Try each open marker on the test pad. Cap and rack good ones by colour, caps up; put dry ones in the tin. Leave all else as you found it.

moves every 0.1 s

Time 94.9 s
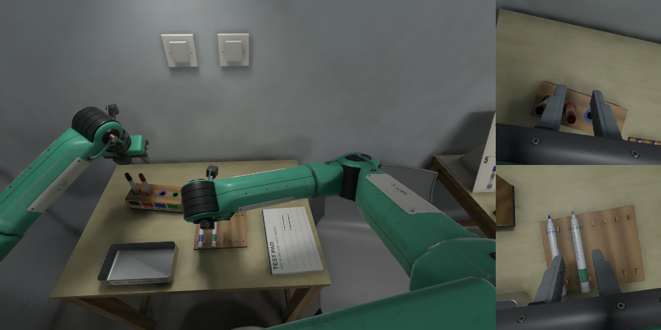C546 R475645333498592538600500505033e566601333 L416623370497590543600500507030e369605273 E489546

hold
hold
hold
R499520509
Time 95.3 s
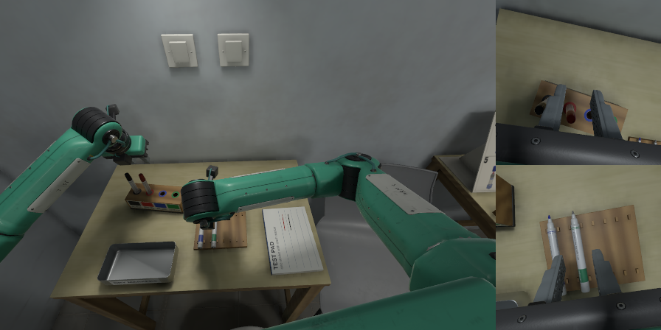C546 R475646333498592538600500505033e566601333 L416623370497590543600500507030e369605273 E489546

R498539517
R499537515
R500524508
R501516502
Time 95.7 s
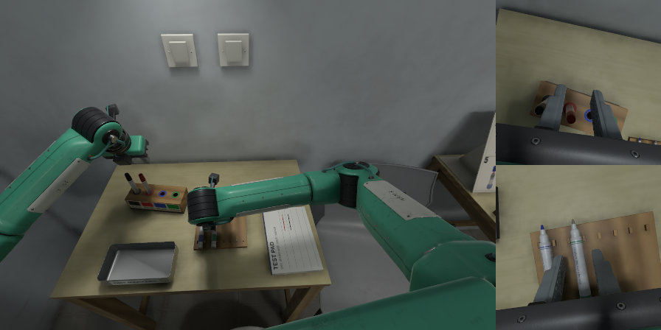C546 R474660339498592538600500505033e566606331 L416624370497590543600500507030e369605273 E489546

R501514500
R501508500
hold
hold
R501499499500500500467
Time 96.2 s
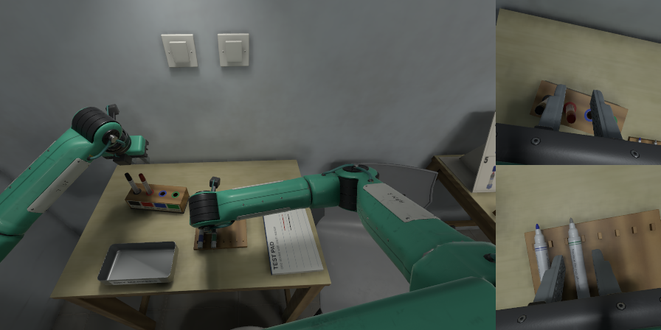C546 R474663339498592538600500505033e567607330 L416623370497590543600500507030e369605273 E489546

hold
hold
hold
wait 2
R500494500
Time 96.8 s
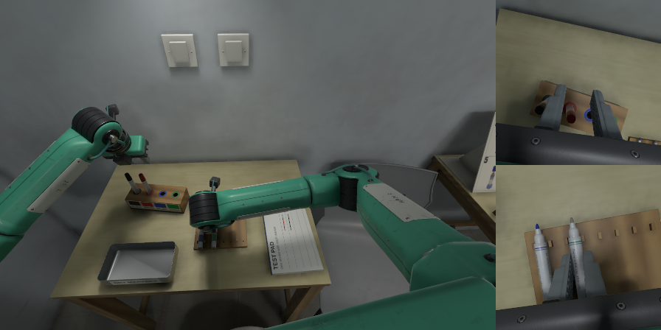C546 R474663339498592538600500505013e567607330 L416623370497590543600500507030e369605273 E489546

R500483500
R501475499
R501473499
R501479499
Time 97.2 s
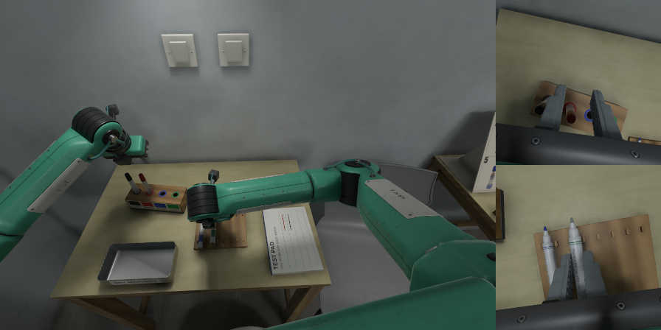C546 R474654339498592538600500505013e567604332 L416623370497590543600500507030e369605273 E489546

R501489500
hold
hold
hold
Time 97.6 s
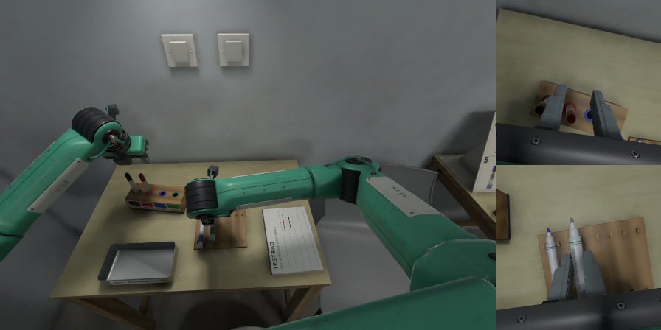C546 R474652339498592538600500505013e567603332 L416623370497590543600500507030e369605273 E489546

R520499501495495498500
R539499503489491496500
R549498504487490496500e548485499
R549498503487489496500
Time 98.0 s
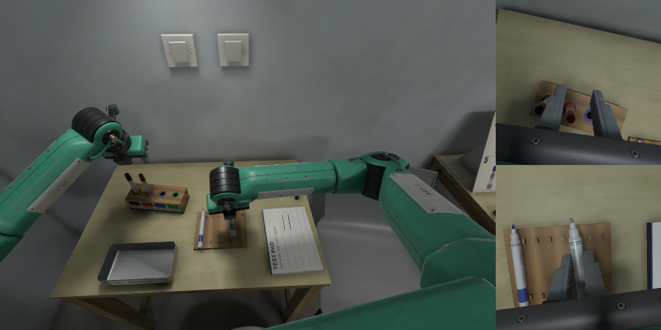C546 R490652340499597524598497518013e580599332 L416623370497590543600500507030e368605273 E489546

R548498504487489495500
R548497504487489495500
R547497504487490495500
R548498503487490495500
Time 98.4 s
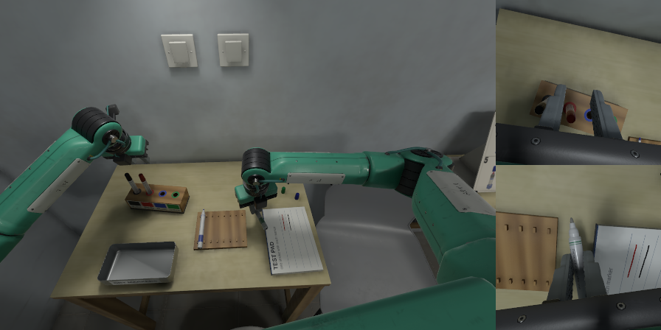C546 R507651342503600507594495532013e598593329 L416624370497590543600500507030e369605273 E489546

R549498503487489495500
R548497504487489495500
R548496504487489495500
R547496503488489495500
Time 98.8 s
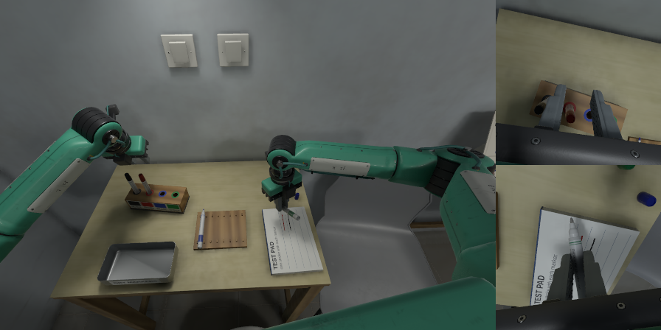C546 R531650344511599487586497550013e611588324 L416624370497590543600500507030e368605273 E489546

R545498502488490495500
R540501500490492496500
R527507495494495497500
R515513490497497498500
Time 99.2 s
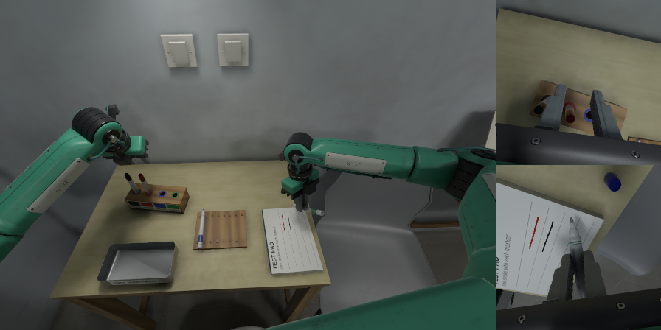C546 R544651344517596477581500558013e619585319 L416623370497590543600500507030e368605273 E489546

R506513489
R502508490500500500500
R500504491
R500503490
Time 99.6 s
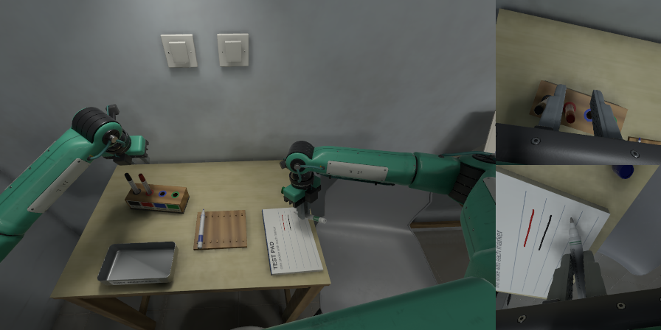C546 R546655340518595476580500559013e620587318 L416624370497590543600500507030e368605273 E489546

R501502489e502498499
R501502487
R501502485
R501503484
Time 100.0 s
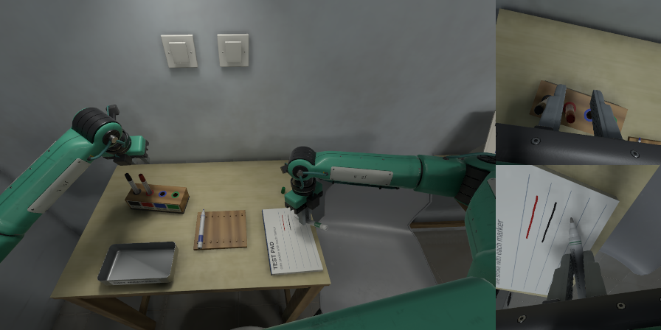C546 R546656335517596477581499559013e622587317 L416624370497590543600500507030e368605273 E489546

R502503485
R502504485
R502504484
R502504484
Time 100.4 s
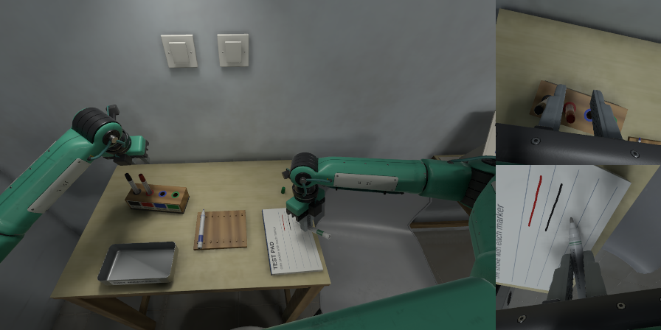C546 R547657329517596478581499559013e624587315 L416624370497590543600500507030e368605273 E489546

R502504484
R502504485
R501503486
R501503489
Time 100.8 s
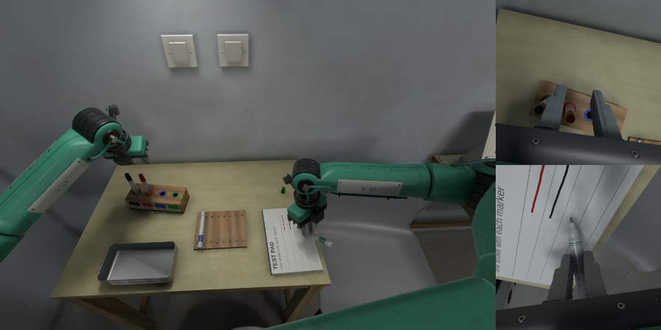C546 R547657325517596478581499559013e625588313 L416624370497590543600500507030e368605273 E489546

R501503491
R502502491
R502496491
R501489493499500500500
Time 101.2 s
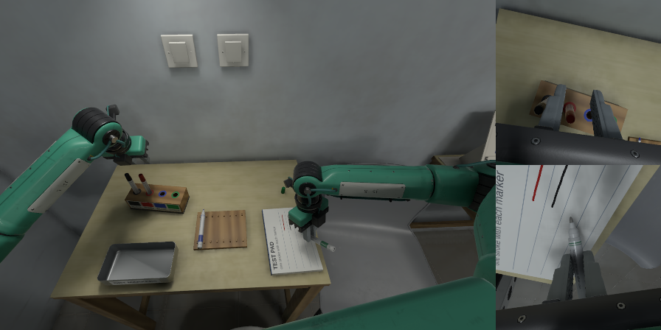C546 R547656322518596476580500559013e626588313 L416624370497590543600500507030e368605273 E489546

R496485502503499503500
R492485508507497506500
R489487513511495508500
R488489515512495509500
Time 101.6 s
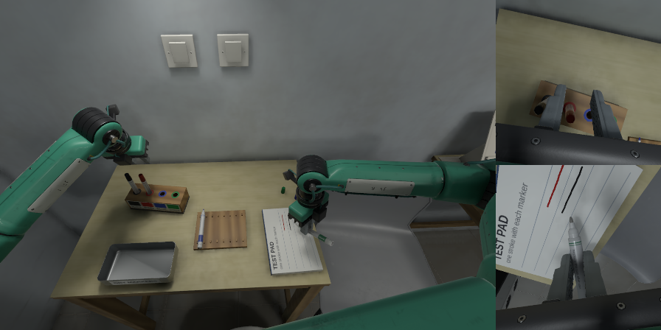C546 R544651326510599488577500563013e628585312 L416624370497590543600500507030e368605273 E489546

R492493510507497506500
R497497504
hold
R500499499501500500500
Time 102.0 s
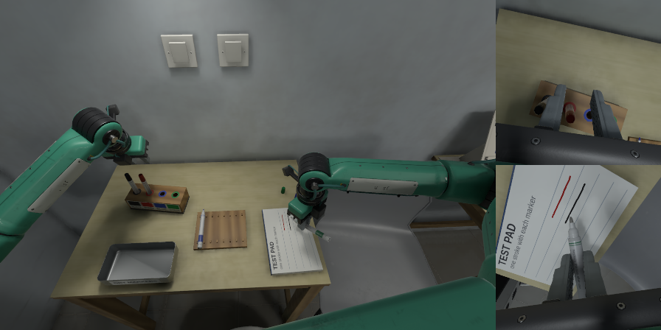C546 R542650328506600492576500565013e628585311 L416624370497590543600500507030e368605273 E489546

hold
L500499499
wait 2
R499500499
hold
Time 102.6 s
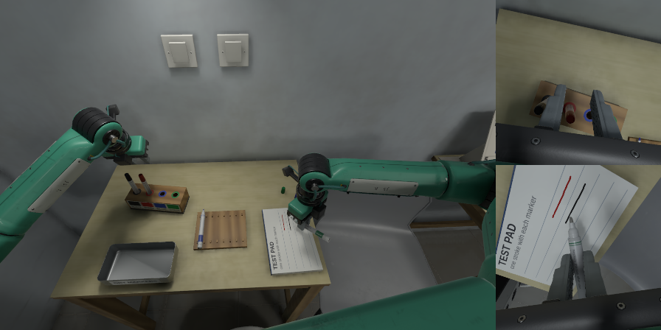C546 R542650328506600493576500565013e628585311 L416624370497590543600500507030e368605273 E489546

hold
hold
R476499494501494502500 L498482494500499500500
R453499490501488505500e466512525 L495465489
R442498488502486505500e456513530 L493459487500499500500
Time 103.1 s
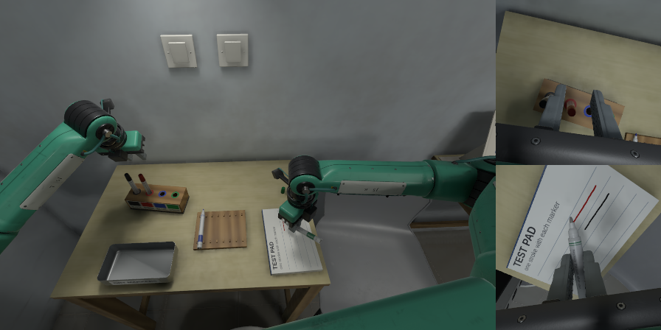C546 R532650326504600494570502571013e621587317 L414616368496590543600500508030e367602273 E488546

R442498489502486505500 L494462487
R443498488502486506500 L497475492500499500500
R444499488502486506500
R444499488502486506500 L501499499
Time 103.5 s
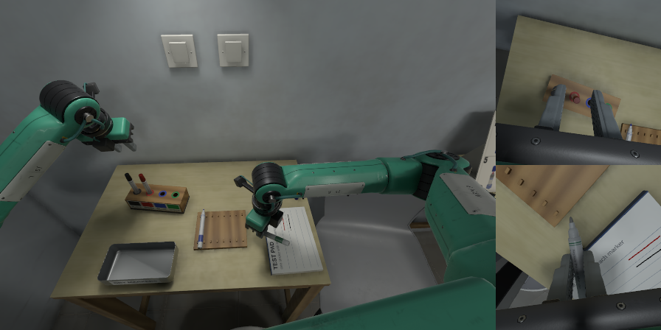C546 R508649322497600497554504584013e602593327 L413606365496590543600500509030e365598274 E489546

R444498488502486506500
R445498488502486506500
R444498487502486506500
R445498488502486506500e450503509
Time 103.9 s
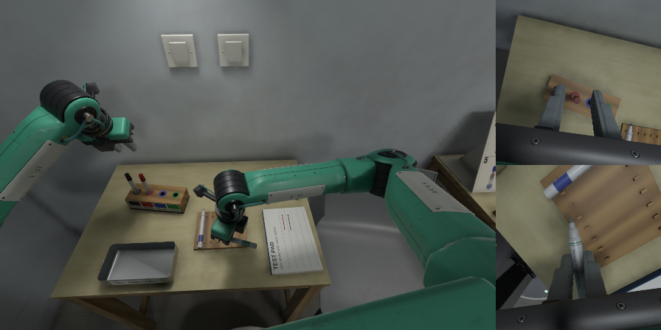C546 R484649317490599498534505594013e580598333 L413606365496590543600500509030e366598274 E489546

R445498488502486506500
R445498488502486506500
R445498488502486506500
R445497488502486506500
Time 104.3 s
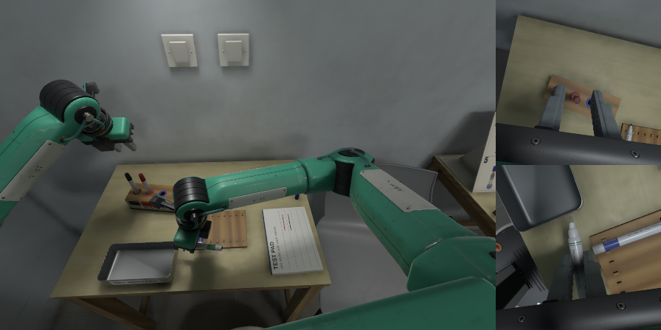C546 R459649312482598498513505599013e559598335 L413606365496590543600500509030e366598274 E489546

R445497488502486506500
R445498488502486506500
R445498488502486506500
R445498488502486506500
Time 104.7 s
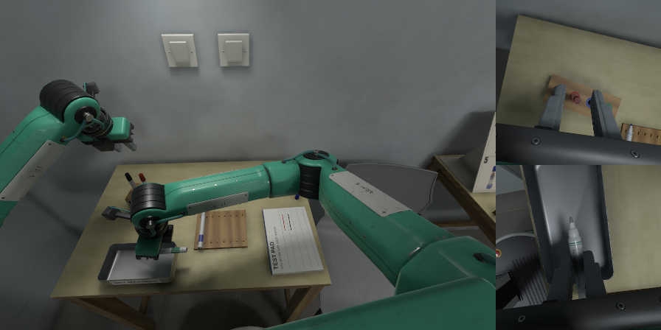C546 R435648307475597496491502600013e538598332 L413606365496590543600500509030e366598274 E489546

R449497488502487505500
R469498493501492504500
R490498498
hold
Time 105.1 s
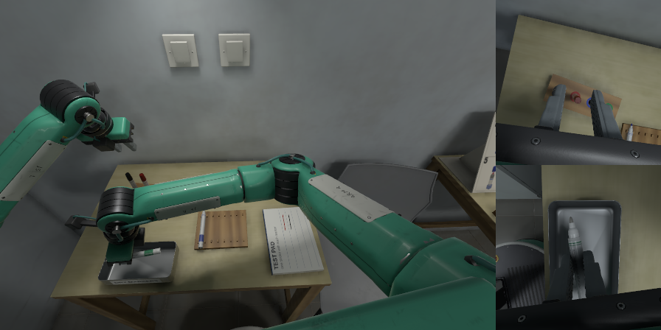C546 R421648304471596494479500598013e527597328 L414606365496590543600500509030e366598275 E489546

hold
hold
hold
hold
